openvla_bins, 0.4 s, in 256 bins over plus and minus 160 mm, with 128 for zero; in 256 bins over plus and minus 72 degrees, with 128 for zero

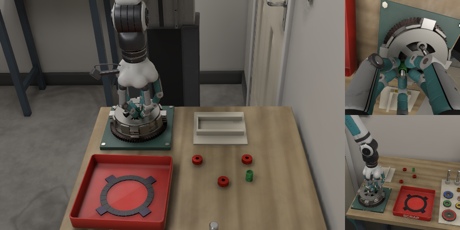R -82 -17 1080, 5 80 60, 71 -45 55, 23, tips 0 -20 147, 19 -6 147, 11 16 147, -11 15 146, -18 -6 146. Base. Camera 1562, -5 -80 -59

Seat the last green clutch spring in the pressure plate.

130 111 113 128 132 131 52 128 125 128 131 127 129 130 131 128 126 131 129 124 127 128 128 128 128
